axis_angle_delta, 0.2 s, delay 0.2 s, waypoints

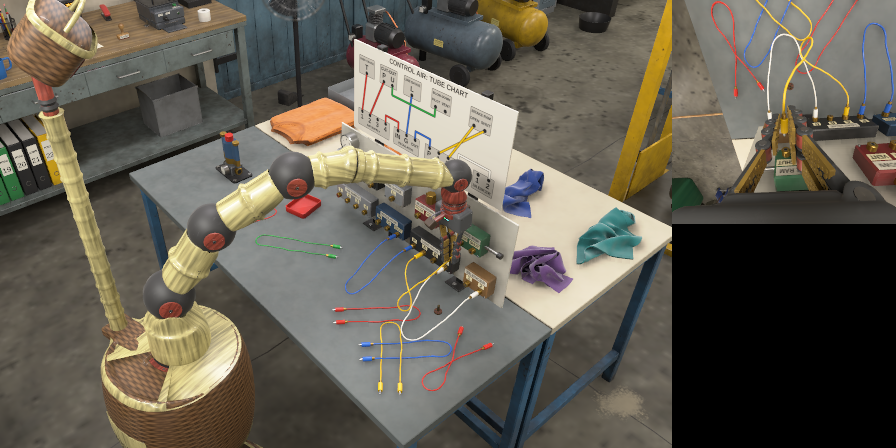R 649 -455 241, 9 -2 -100, 25 97 0, 11. Base. Camera -585 -1046 1394, 61 50 -61, 62 -78 -2

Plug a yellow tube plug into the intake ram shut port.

position: 2.6 -0.9 -1.4; rotation: -0.31 -0.12 0.94 1.6; gripper: 0.0
base: 0.0 0.0 0.0
